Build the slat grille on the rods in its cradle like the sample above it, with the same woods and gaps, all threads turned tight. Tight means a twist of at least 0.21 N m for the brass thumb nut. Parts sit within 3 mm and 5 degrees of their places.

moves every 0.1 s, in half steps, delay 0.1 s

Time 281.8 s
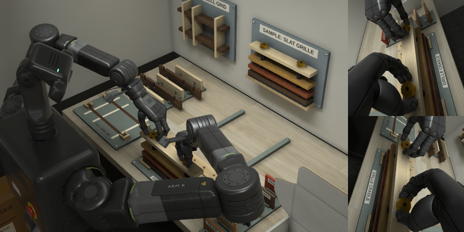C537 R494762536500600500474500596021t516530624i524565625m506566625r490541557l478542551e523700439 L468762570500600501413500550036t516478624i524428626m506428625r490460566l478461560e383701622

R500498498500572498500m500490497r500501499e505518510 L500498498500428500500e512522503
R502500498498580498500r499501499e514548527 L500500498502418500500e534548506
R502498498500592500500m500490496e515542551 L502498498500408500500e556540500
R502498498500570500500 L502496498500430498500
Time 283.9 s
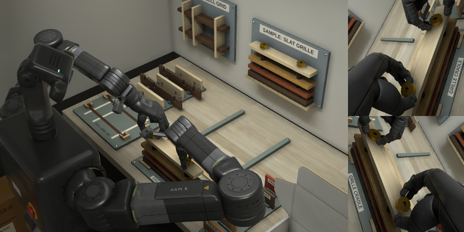C537 R494762535500600499508501600036t515521624i524572625m507572626r490540562l478540556e524705439 L468762569499600500402499519020t516471624i524437625m506435625r490460563l479461557e382707623

R502498500502422500500r500500502 L498498500500580500500t500483494i498509497r500500497l500500498
R500498500500420498500r500500502l500500502e507542514 L500498500500582500500t500485496i498508498m500508497r500500497l500500498e516504501
R498500500500414500500 L500500500500588500500t500486496l500500498
R498500498500408500500 L500498500500592500500m499507497r500499497l500499498
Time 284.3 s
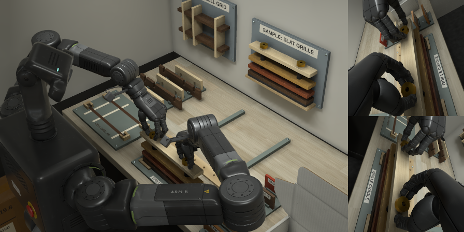C537 R494762536500600500453501588036t515521624i524572625m507572626r490540566l479539559e525712441 L468762569499600500428499569021t516472624i524437626m507435625r490460559l479460554e385709623

R500496500500404500500 L500498500500598500500t499486496i499507497l500499498e565526492
R498498500500402500500 L500500498500602500500t499487497i499507498m500506498
R498498500500400500500 L498500498500604500500r500499499l500499499e586516480
R498500498500398500500 L498498496500604500500t499485496l500499499
